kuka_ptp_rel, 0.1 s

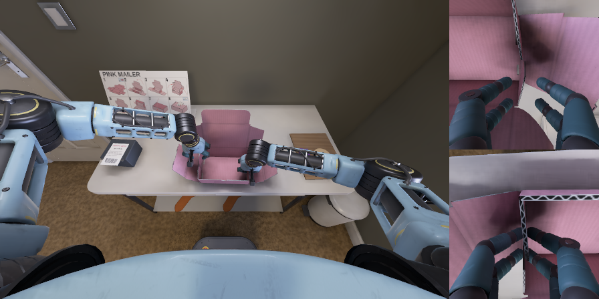R joints 54 37 -85 108 42 -79 -14, 443 -104 35, 28 -1 -96, 4 100 0, 0, tips 18 -4 128, 19 10 128, -19 6 129, -19 -8 129. L joints 95 33 -119 104 73 -60 -15, 482 115 91, 23 -1 -97, 4 100 0, 34, tips 18 25 131, 19 -25 131, -19 -25 131, -19 25 131. Torso joints 696. Base. Head 0 55. Camera 124 0 635, 57 0 -82, 0 -100 0

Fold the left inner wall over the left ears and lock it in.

L: PTP_REL {A1 0.64, A2 1.54, A3 0.41, A4 0.84, A5 1.04, A6 -0.25, A7 -1.28}
L: GRIP(43.0)
